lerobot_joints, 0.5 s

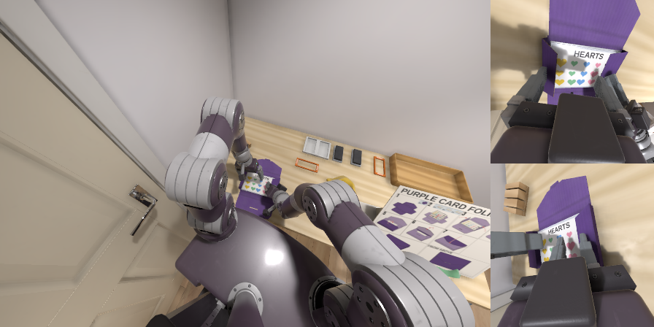R joints -48 18 80 74 3 -39 39, 360 131 821, 52 52 -68, 25 -85 -46, 29. L joints 21 3 73 87 42 24 -44, 345 237 843, 9 -26 -96, 28 -92 27, 94. Torso joints 718. Base. Camera -2 41 1581, 45 30 -84, 56 -83 0
{"right_j1.pos": -47.6, "right_j2.pos": 17.8, "right_j3.pos": 80.3, "right_j4.pos": 73.5, "right_j5.pos": 2.8, "right_j6.pos": -38.7, "right_j7.pos": 38.5, "right_grip.pos": 31, "left_j1.pos": 21.4, "left_j2.pos": 2.5, "left_j3.pos": 73.3, "left_j4.pos": 86.5, "left_j5.pos": 41.9, "left_j6.pos": 23.8, "left_j7.pos": -43.7, "left_grip.pos": 100, "t1.pos": 718.5, "forward.pos": 0.0, "left.pos": 0.0, "turn_left.pos": 0.0}

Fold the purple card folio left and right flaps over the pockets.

{"right_j1.pos": -47.6, "right_j2.pos": 18.2, "right_j3.pos": 80.3, "right_j4.pos": 73.2, "right_j5.pos": 2.4, "right_j6.pos": -38.7, "right_j7.pos": 38.9, "right_grip.pos": 31, "left_j1.pos": 9.9, "left_j2.pos": 14.1, "left_j3.pos": 60.1, "left_j4.pos": 88.3, "left_j5.pos": 28.6, "left_j6.pos": 17.5, "left_j7.pos": -20.1, "left_grip.pos": 100, "t1.pos": 718.2, "forward.pos": 0.0, "left.pos": 0.1, "turn_left.pos": 0.0}
